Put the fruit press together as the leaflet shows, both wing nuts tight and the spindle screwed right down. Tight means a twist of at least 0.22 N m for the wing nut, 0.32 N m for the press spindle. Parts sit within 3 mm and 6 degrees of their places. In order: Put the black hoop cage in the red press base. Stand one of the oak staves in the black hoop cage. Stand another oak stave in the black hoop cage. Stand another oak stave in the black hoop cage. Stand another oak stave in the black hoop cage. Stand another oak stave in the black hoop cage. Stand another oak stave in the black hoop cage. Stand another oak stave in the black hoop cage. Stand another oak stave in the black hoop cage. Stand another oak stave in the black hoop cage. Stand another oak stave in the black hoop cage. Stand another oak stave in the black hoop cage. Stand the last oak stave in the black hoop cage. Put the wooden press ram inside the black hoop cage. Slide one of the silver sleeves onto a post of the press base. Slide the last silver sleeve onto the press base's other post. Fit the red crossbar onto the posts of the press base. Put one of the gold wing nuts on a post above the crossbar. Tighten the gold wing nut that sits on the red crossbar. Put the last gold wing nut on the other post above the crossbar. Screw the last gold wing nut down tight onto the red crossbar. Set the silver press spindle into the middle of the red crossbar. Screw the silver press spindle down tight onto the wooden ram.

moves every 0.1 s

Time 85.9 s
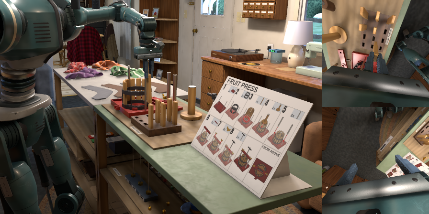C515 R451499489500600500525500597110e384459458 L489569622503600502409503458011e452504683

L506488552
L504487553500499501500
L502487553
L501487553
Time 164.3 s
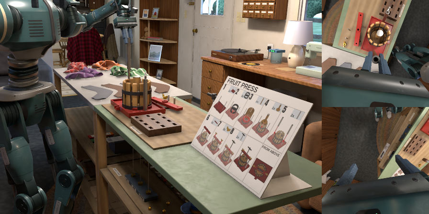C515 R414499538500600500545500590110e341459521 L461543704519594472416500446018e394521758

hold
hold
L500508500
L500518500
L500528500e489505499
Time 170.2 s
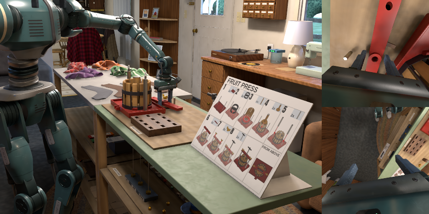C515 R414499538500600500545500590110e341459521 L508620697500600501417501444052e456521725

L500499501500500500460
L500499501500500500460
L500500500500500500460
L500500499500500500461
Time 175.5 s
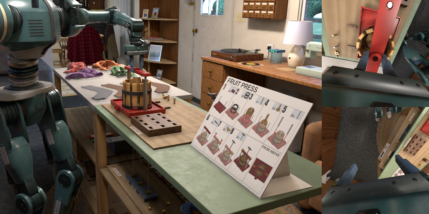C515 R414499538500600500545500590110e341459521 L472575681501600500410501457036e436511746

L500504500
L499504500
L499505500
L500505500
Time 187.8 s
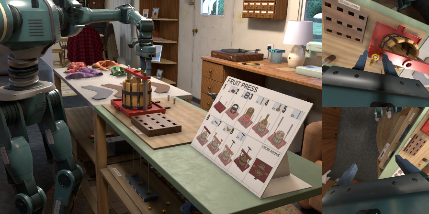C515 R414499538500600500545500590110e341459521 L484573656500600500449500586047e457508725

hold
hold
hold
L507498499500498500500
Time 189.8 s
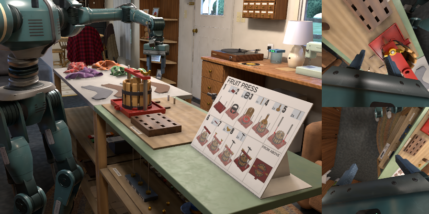C515 R414499538500600500545500590110e341459521 L497571655500600500410500543058e460507719

L490500473500489499500
L479500482500489499500
L474499498500489500500
L477500515499489500500
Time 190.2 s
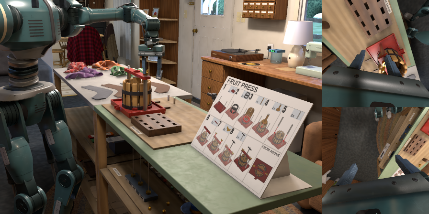C515 R414499537500600500545500590110e341459521 L491571648501600501404501528057e462506716

L487500529499489500500
L500500534500489501500
L514501531501489501500
L524501519501489500500
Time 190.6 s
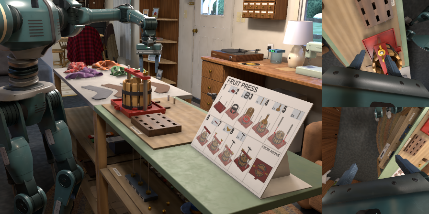C515 R414499538500600500545500590110e341459521 L490571660501600500401501512058e456508726

L527501501500490500500
L522500486500490500500
L511500474500489500500
L497500472500489500500
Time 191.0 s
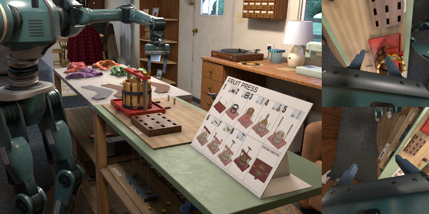C515 R414499538500600499544500590110e341459521 L498572657500600500400500496058e460508720

L483500478500489500500
L475500493500489500500e497496505
L473500511499489500500
L479500525499489500500
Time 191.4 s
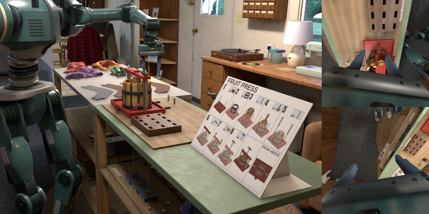C515 R414499537500600500545500590110e341459521 L490572653501600500402501481057e459507721

L491501534500489500500
L505501533501490500500
L518501523501490501500
L525500507500489501500
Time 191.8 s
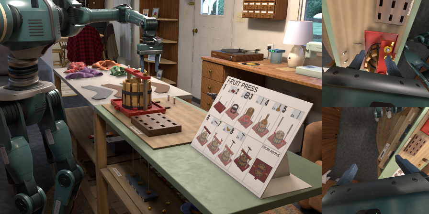C515 R414499538500600500545500590110e341459521 L490572665500600500406500466058e453508729

L525500489500489500500
L518500477500489499500
L503500472500489499500
L489500476500489500500
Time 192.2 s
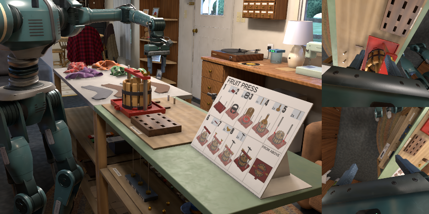C515 R414499538500600499545500590110e341459521 L497572658500600500413500451057e459508722

L476501489500490500500
L470500504499489500500e490496514
L472500520500489500500e482499526
L479502520500491500500e484501521
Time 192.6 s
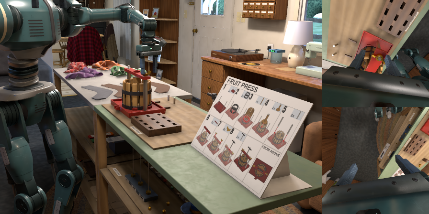C515 R414499537500600500545500590110e341459521 L487572659501600500422501438058e456507726

L489506501500495501500e498501503
L498508483
L501505484
hold
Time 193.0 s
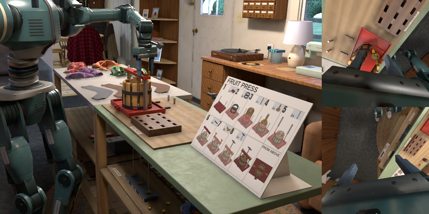C515 R414499537500600500545500590110e341459521 L484575656500600500425500434058e457508725

hold
hold
hold
L501500499500500500460
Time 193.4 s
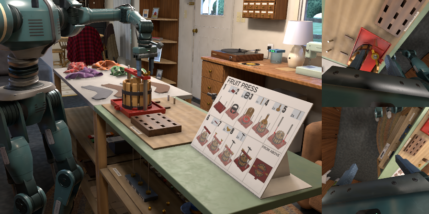C515 R414499538500600500545500590110e341459521 L484574656500600500425500434058e457508725

L500500500500500500460
L500500500500500500460
L500500500500500500460
L500500500500500500463
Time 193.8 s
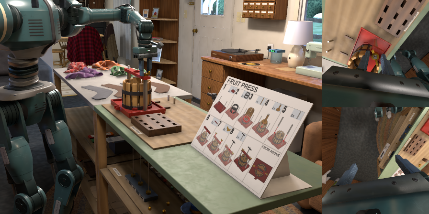C515 R414499538500600500545500590110e341459521 L484574656500600500425500434027e457508725

hold
hold
hold
L499500500500509500500
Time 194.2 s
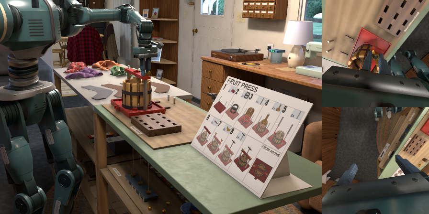C515 R414499538500600500545500590110e341459521 L484574656501600500425500434019e457508725

L499500500500530500500
L499500500500548500500
L499500500500556500500
L499500500500557500500
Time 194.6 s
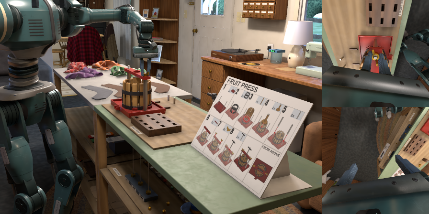C515 R414499538500600500545500590110e341459521 L484574656500600500401500486019e457508725

L499500500500557500500e500499500
L499500500500557500500
L499500500500557500500
L499500500500552500500
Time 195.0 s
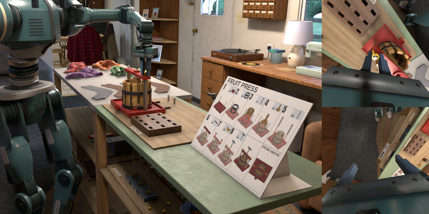C515 R414499538500600499545500590110e341458521 L484574656500600500422500562019e457508725

L499500500500538500500e500496499
L499500500500525500500
L499500500500520500500
L499500500500519500500
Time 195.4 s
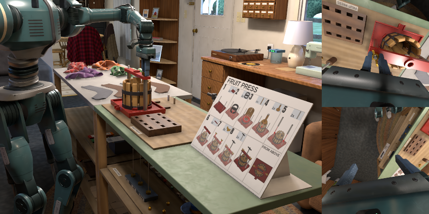C515 R414499537500600500545500590110e341459521 L484575656500600500457500590019e457507725

L499500500500519500500
L499500500500520500500
L499500500500520500500
L499500500500518500500
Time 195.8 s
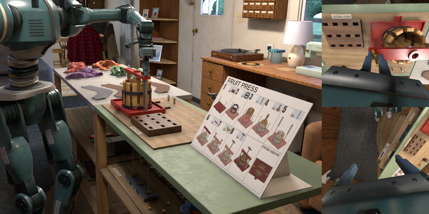C515 R414499538500600500545500590110e341459521 L484575656500600500483500599019e457508725

L499500500500513500500
L500500500500500500500
hold
hold
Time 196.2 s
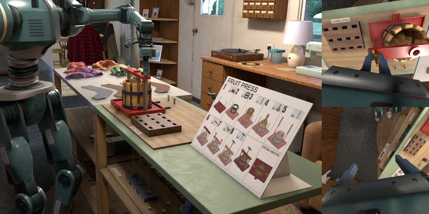C515 R414499538500600500545500590110e341459521 L484575656500600500489500599019e457508725

hold
hold
L500500500500500500513
hold
hold
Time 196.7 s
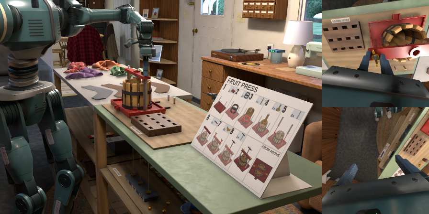C515 R414499538500600500545500590110e341459521 L484575656500600500489500599032e457508725

hold
hold
L500496500
L500491500
L500482500
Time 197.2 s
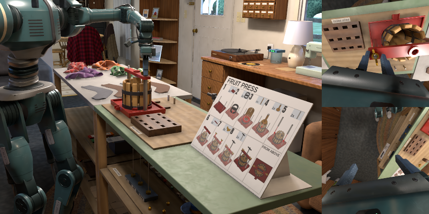C515 R414499538500600500545500590110e341459521 L484573656500600500489500599032e457508725

L500474500
L500473500
L500479500
L501487500
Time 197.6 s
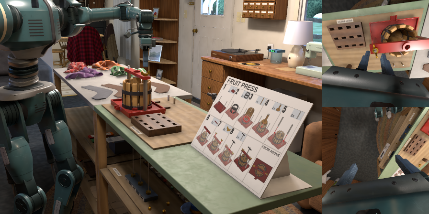C515 R414499538500600500545500590110e341459521 L484563656500600500489500599032e456505726

L501493500
L500496500
hold
hold
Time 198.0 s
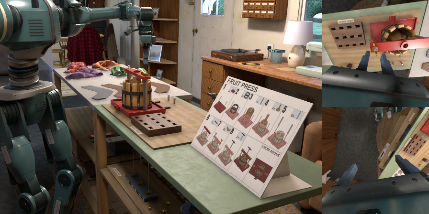C515 R414499538500600500545500590110e341459521 L484561656500600500489500599032e456504726

hold
B502499499
B509495496
B518489492
B527483487
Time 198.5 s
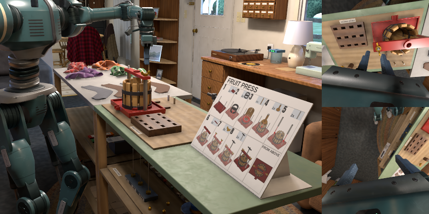C515 R414499534500600499545501589110e342459518 L486561652500600500490501599032e459504721

B535478483
B543474479
B549470477
B553467475
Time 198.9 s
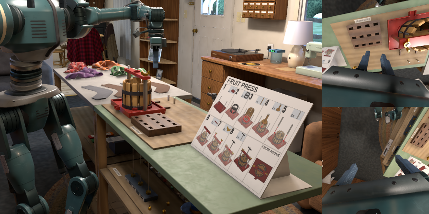C515 R419499513500600499551501586110e346459502 L498561627500600500496500600032e474504698

B556464473
B559463472
B560463471
B559463472
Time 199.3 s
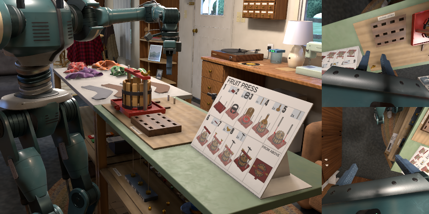C515 R424499483500600500557500582110e350459478 L511561590500600500504500600032e494504663

B556464473
B553467474
B548470476
B542474480
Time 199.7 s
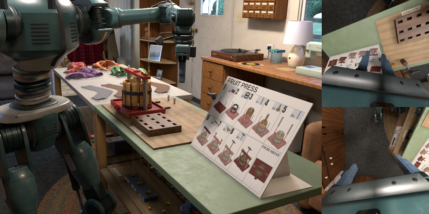C515 R425499455500600500564500577110e351459456 L521561555500600500511500599032e509504629

B535478484
B528483487
B519489491
B509495495
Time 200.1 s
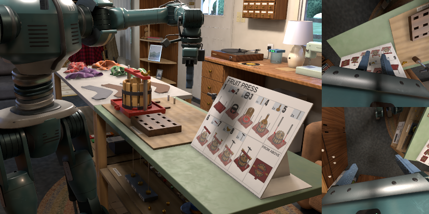C515 R426500440500600500567500575110e351459444 L525561536500600500515500599032e516504611

hold
hold
hold
hold
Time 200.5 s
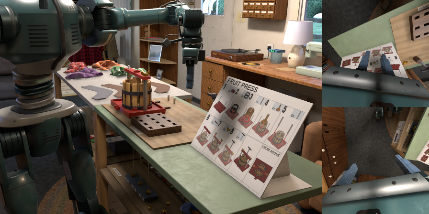C515 R425499440500600499567500574110e351459443 L525561536500600500516500599032e516504610

hold
hold
hold
hold
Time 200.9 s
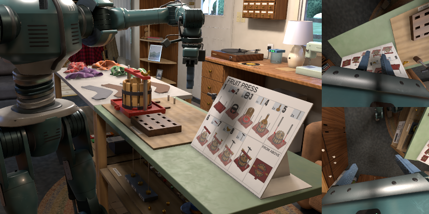C515 R426499440500600500567500574110e351459443 L525561536500600500516500599032e516504610

hold
hold
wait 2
L501491502500494500488
L502484507500486500500
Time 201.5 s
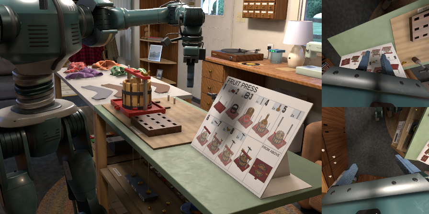C515 R426499440500600500567500574110e351459443 L526558536500600500510500600028e516504610

L506487521500477500500
L509498537500471500500
L513509548500466500500
L514515552500464500500
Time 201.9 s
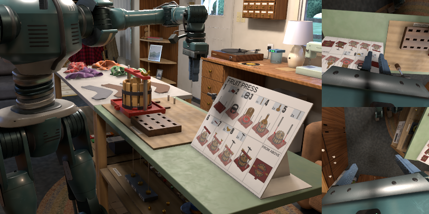C515 R426499440500600500567500574110e351459443 L530559552500600500467501594020e511506622

L517518551500463500500
L520518549500462500500
L525519548501462500500
L529519547501462500500
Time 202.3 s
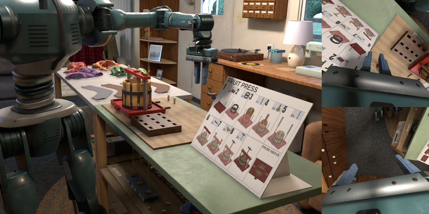C515 R425499440500600500567500574110e351459443 L539567573500600500422500563020e501510636

L532519543500463500500
L535518540500463500500
L538518537500463500500
L541519534500463499500
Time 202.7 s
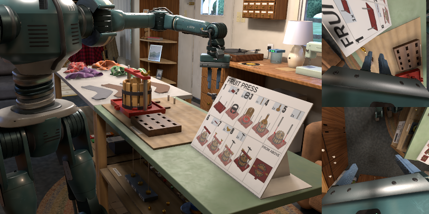C515 R426499440500600500567500574110e351459443 L555574589500600499401500513020e499511639

L541523531500463499500
L539528527500462500500
L532538521501462500500
Re500500500 L524547514501463499500e518503478
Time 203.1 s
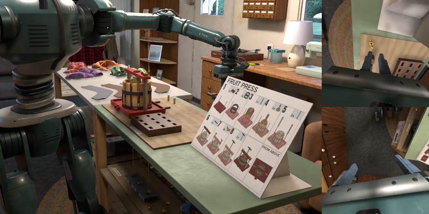C515 R426499440500600500567500574110e351459443 L569588600499600500409500458020e504512632

L515553506500465499500
L510551501500469499500
L508544497500481500500
L510532495500493499500
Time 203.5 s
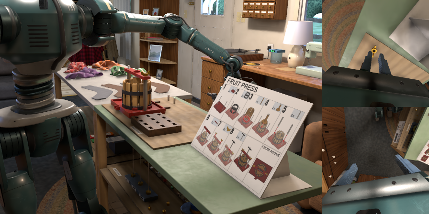C515 R426499440500600500567500574110e351459443 L574607601500600500430500429020e511517622

L507520496
L502511499
L500504500
hold
